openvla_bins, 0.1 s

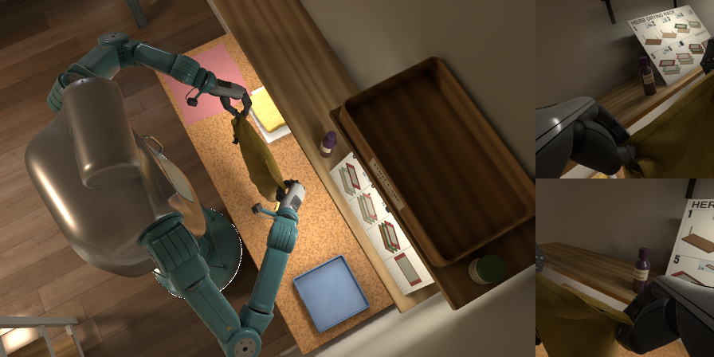R 38 25 1311, -36 -24 90, 76 -63 14, 0, tips 13 46 121, 17 56 125, 4 57 125. L -85 -196 1381, 22 64 74, -96 26 7, 0, tips 16 -45 122, 20 -57 125, 4 -54 124. Base. Camera 1698, -1 -30 -95

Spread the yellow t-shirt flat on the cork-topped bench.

128 128 128 128 128 128 1 128 128 128 128 128 128 128 128 128 128 128 128 128 128 128 0 128 128 128 128 128 128 128 128 128 128 128 128
